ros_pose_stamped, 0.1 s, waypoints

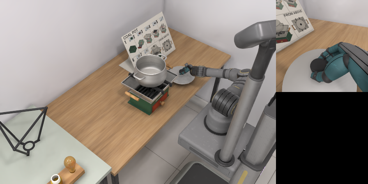R 509 -354 61, 67 24 -70, 23 -97 -10, 28, tips 12 16 105, 18 60 106, 4 52 105. Base. Camera -235 952 1396, 46 -52 -72, -76 -65 0
pose: {position: {x: 0.5087, y: -0.3542, z: 0.0607}, orientation: {x: -0.917, y: -0.089, z: -0.376, w: 0.094}}
gripper: {position: 0.0275}
thumb: {thumb_x: 0.0123, thumb_y: 0.0161, thumb_z: 0.1046}
index: {index_x: 0.0181, index_y: 0.0603, index_z: 0.1056}
middle: {middle_x: 0.0037, middle_y: 0.0521, middle_z: 0.1054}
base: {forward: 0.0000, left: 0.0000, turn_left: 0.000}

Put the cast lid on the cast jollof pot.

pose: {position: {x: 0.5090, y: -0.3538, z: 0.0966}, orientation: {x: -0.919, y: -0.085, z: -0.373, w: 0.091}}
gripper: {position: 0.0132}
thumb: {thumb_x: 0.0144, thumb_y: 0.0310, thumb_z: 0.1016}
index: {index_x: 0.0172, index_y: 0.0513, index_z: 0.1036}
middle: {middle_x: 0.0039, middle_y: 0.0480, middle_z: 0.1038}
base: {forward: -0.0002, left: 0.0007, turn_left: 0.000}
